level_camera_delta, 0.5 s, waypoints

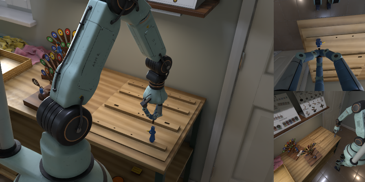R 91 752 937, -1 100 0, -46 -1 89, 0, tips 0 -6 145, 5 2 146, -9 6 146. Base. Camera 919, 2 56 83, 100 -3 0

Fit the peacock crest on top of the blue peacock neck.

R500509498500501499524t500521486i473485477m527484478 B500500500
